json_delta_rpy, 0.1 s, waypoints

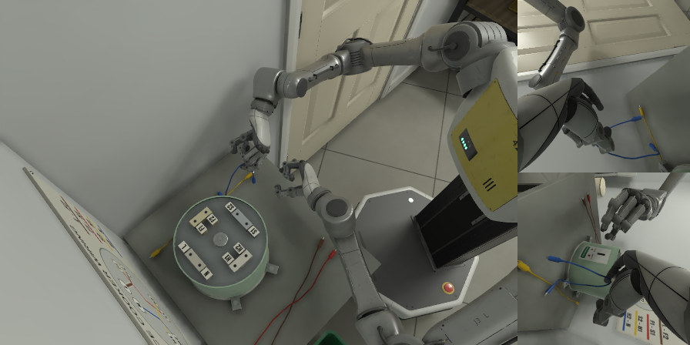R 657 -216 893, 81 23 -54, -28 96 0, 22, tips 15 24 122, 17 77 124, 7 47 80, -11 44 71. L 554 -146 867, 77 -41 -49, 44 90 -5, 23, tips 15 -23 122, 17 -78 124, 7 -47 80, -11 -43 71. Base. Camera 682 291 1820, -7 -44 -90, -98 21 -2

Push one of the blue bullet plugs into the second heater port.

{"right": {"position": {"x": 0.3, "y": -0.3, "z": -0.2}, "thumb": {"thumb_x": -0.1, "thumb_y": 0.4, "thumb_z": 0.0}, "index": {"index_x": -0.4, "index_y": 0.3, "index_z": -0.1}, "middle": {"middle_x": -0.1, "middle_y": 0.1, "middle_z": -0.6}, "ring": {"ring_x": 0.0, "ring_y": 0.2, "ring_z": 0.5}}, "left": {"position": {"x": 26.5, "y": -28.9, "z": -57.0}, "rotation": {"roll": -0.7, "pitch": 0.0, "yaw": -4.8}, "thumb": {"thumb_x": 0.3, "thumb_y": 0.8, "thumb_z": 0.5}, "index": {"index_x": 0.1, "index_y": -0.9, "index_z": 0.1}, "middle": {"middle_x": 0.0, "middle_y": 0.0, "middle_z": 0.1}, "ring": {"ring_x": -0.1, "ring_y": -0.3, "ring_z": -0.2}}, "base": {"forward": 0.0, "left": -0.2, "turn_left": 0.0}}
